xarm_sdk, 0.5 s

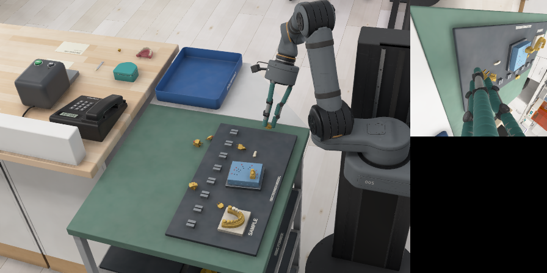R -33 -370 64, 54 -15 -83, 68 66 32, 21. Base. Camera 1315 -8 1255, -69 -30 -66, -33 94 -9
arm.set_servo_cartesian([-33.3, -370.1, 63.6, 158.7, 27.2, 124.2])
arm.set_gripper_position(137)
base.move(0.0, 0.0, 0.0)

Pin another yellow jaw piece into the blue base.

arm.set_servo_cartesian([-28.0, -409.7, 66.9, 191.8, 49.3, 181.6])
arm.set_gripper_position(102)
base.move(-0.1, 0.0, 0.0)
